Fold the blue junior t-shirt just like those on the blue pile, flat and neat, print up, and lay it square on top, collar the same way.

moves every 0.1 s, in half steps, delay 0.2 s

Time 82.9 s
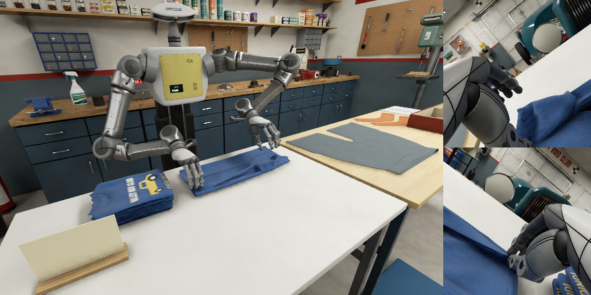C524 R477609408524588459544453424000t519550631i524564636m507559634r489557631e371596471 L549595457522589461455545577080t511497634i526403637m507399636r489404633e591518540

R500502502516500510500t501516493i498484494 L502488490513500508500t500500501i499500500
R502500500516500510500t500505498i499489497m500498499r500502500 L501490490513500508500i499501500e492468475
R502498500516500510500t498491502i500498499m500503501r500507500 L501492490513500508500
R502498500516500510500t498489503i500498500m500502501r500505500 L500496488515500508500
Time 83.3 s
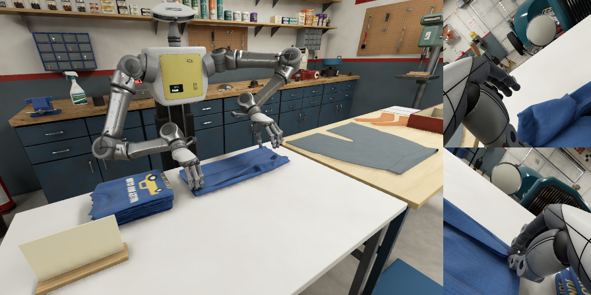C524 R477610408520592467546462420000t519550631i524564636m507559634r489557631e372595468 L549592455518593469453536580087t510501633i526397636m507398636r489398632e591512539

R502498500516500510500t498487503i500502500m500505501r500506500 L502498488516500510500
R504496499516500510500m500503500r500503500 L502498486518500510500
R504496499516500510500i500504500m500504500r500503500e516480461 L504500485518500510500
R504496499516500510500t500498500r500502500 L502502484520500511500
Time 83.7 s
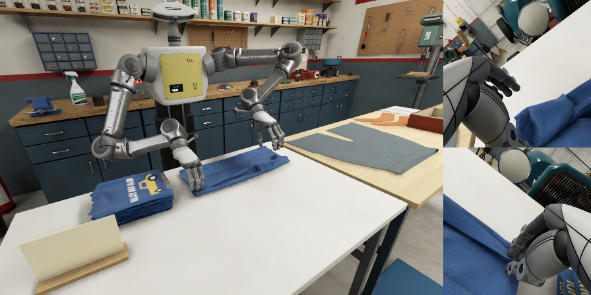C524 R477610408512597480549476416009t516538635i525563636m507563635r489564631e376592462 L549591452511598482450521584086t510500634i525398636m507398636r489398632e590506537

R502496498516500510500i500502500m500502500r500502500 L502504486520500511500e480470461
R504496497516500510500t500499499i500502500r500502500 L504504485520500511500e480468461
R504496497516500510500t500498500i500502500m500502500r500503500 L502504486518500512500e478474459
R504494499513500508500i500502500 L500504488518500512500
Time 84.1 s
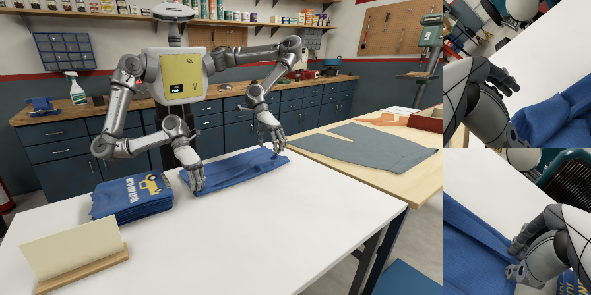C524 R477609408506599490550488414015t516535635i525566636m507566635r489566631e380589456 L549592448504600495449507586086t510500634i525398636m507398636r489398632e588499533

R502494500511500506500t500497500i500503500m500503500r500503500 L503506492516500510500
R502496500511500506500 L501506494513500508500
R504496499511500506500t500497500i500502500m500503500r500502500 L500508498511500506500
R504496499509500507500i500502500 L500512500511500504500
